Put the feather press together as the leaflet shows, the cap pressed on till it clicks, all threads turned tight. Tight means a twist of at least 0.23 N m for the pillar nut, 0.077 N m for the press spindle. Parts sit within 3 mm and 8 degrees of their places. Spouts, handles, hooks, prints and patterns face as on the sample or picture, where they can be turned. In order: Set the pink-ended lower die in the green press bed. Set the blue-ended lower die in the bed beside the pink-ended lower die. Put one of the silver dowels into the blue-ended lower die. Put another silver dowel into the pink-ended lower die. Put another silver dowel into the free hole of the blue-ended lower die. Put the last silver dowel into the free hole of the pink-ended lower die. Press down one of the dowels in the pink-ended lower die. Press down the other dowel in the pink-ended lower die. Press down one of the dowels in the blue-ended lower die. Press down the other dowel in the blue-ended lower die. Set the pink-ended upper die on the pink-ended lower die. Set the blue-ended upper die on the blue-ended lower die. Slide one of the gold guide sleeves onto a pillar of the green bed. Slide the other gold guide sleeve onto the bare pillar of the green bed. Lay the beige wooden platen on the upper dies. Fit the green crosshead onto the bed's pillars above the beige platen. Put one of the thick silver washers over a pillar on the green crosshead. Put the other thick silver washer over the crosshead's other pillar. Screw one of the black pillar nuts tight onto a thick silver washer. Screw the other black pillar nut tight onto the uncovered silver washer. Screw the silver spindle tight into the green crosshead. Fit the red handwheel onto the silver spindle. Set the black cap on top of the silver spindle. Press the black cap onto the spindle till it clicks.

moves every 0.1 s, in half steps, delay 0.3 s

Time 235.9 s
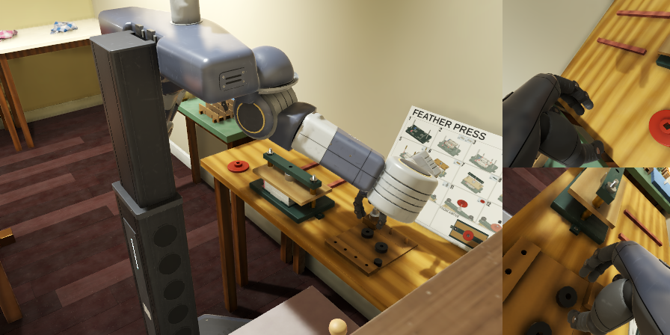C531 R573688488500600501443499582047t515515625i523577625m506577625r490540566l479539559e559608405 L480653611500600500401500484044t515483624i524424625m506423625r490459566l479461559e418652566

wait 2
R498514502t500504500i500496500m500496500
R498528502t500505500e505512512
R498532500t500505500i500496500m500496500
R498528500500498500500t500505500i500496500m500496500
R498522500t500504500i500496500m500496500
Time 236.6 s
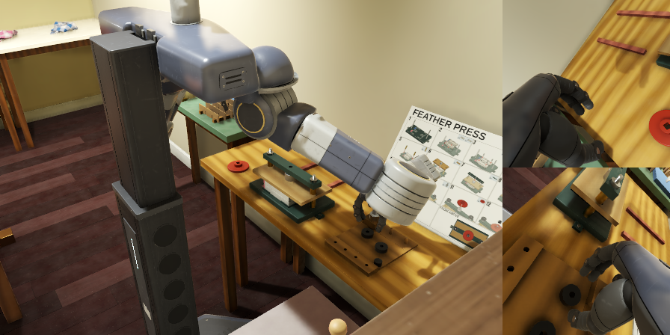C531 R573691488500600500443500582044t515517625i523576625m506576625r490540566l479539560e558611407 L480653611500600500401500484044t515483624i524424625m506423625r490459566l479461559e418652566

R498514500t500504500i500496500m500496500
Rt500504500i500496500m500496500
R498502500t500505500i500496500m500496500
Rt500505500i500496500m500496500
Rt500500499i500501500m500498500
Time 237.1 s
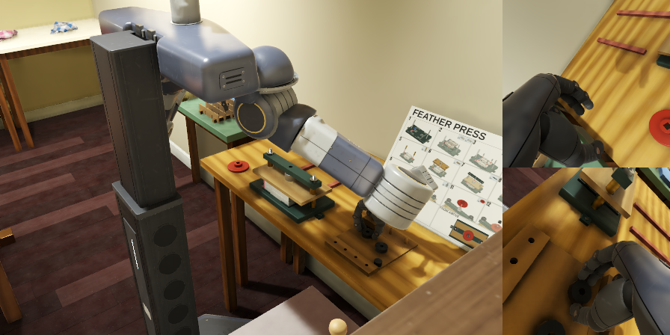C531 R573698488500600500443500582031t515524625i523570625m506570625r490540566l479539560e558614408 L480653611500600500401500484044t515483624i524424625m506423625r490459566l479461559e418652566

R500500498t500508498i500497499m500497499r500500499l500500499
Rt501517495i499493498m500494497r500500497l500500497
Rt502523493i499489497m500491496l501500497
Rr500500497
R498496502t502520494r500500497l501501497
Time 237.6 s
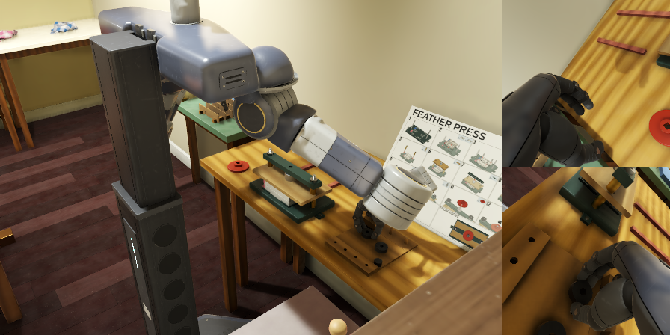C531 R573698488500600500443500582027t515526624i524568625m506567625r490540566l479539559e558614408 L480653611500600500401500484044t515483624i524424625m506423625r490459566l479461559e418652566

R495480510r500500497
R490460523r500500497
R478450548500498500500r500500497l500500498e526472522
R466450571500496500500e537470539
R457454582500494500500r500501497l500500498e540476552
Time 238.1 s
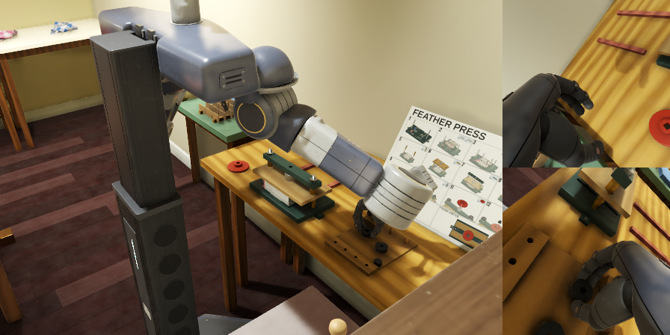C531 R573695490500600500443500582025t515528624i524568625m507567625r490540561l479540555e559612408 L480653611500600500401500484044t515483624i524424625m506423625r490459566l479461559e418652566

R452456584500494500500e537482558
R447458582500496500500e533482557
R443460581502496500500r499501499l500501499e532480567
R441462579502494500500
R439464577500494500500
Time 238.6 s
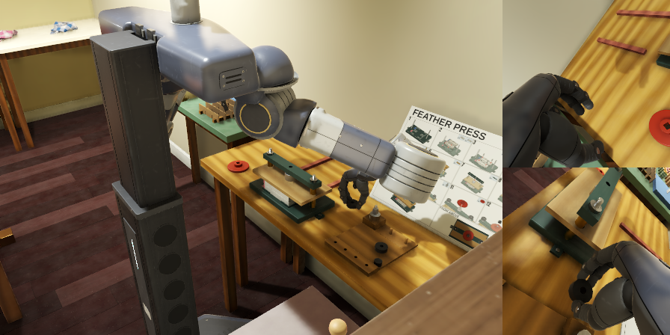C531 R563682510500600499439500579025t515528624i524568625m507567625r491541557l479540552e569605422 L480653612500600500401500484044t515483624i524424625m506423625r490459566l479461559e418652566

R435466575500496500500i498489497r500501499l500501499e521480578
R433466574502494500500e517478582
R431466572502494500500e510482585
R430468570500496500500e504482589
R428468568500496500500e500478586
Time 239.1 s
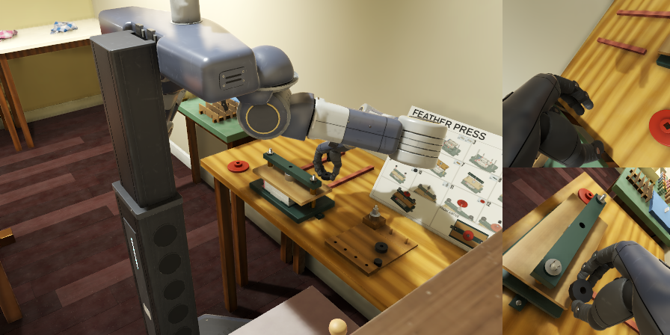C531 R546673532500600499435500576025t515528624i524568625m507567625r490542556l478541551e576599443 L480653611500600500401500484044t515483624i524424625m506423625r490459566l479461559e418652566

R426470566502494500500e492482592
R422472563502494500500e486486587
R420476561502496500500e480482587
R425484552502496500500
R432494540
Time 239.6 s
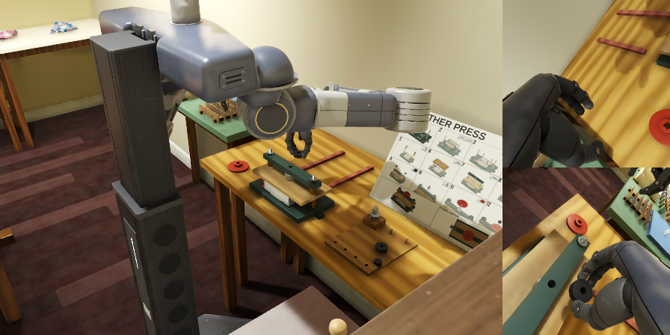C531 R526664551500600500431500573025t515528624i523568625m507567624r490542556l478542551e575594468 L479653612500600500401500484044t515483624i524424625m506423625r490459566l479461559e418652566

R454506524500498500500
R475516510
R492512501
R498504498502500500500
hold
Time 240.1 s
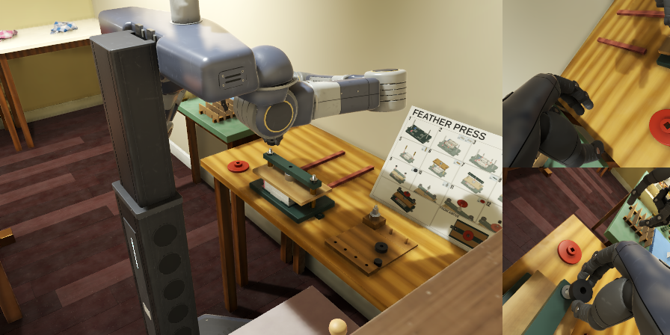C531 R510663563500600499429501571025t515528624i523568625m507567624r490542556l478542551e569593483 L479653612500600499401500484044t515483624i524424625m506423625r490459566l479461559e418652566

hold
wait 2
R500498496
hold
R500498496
hold
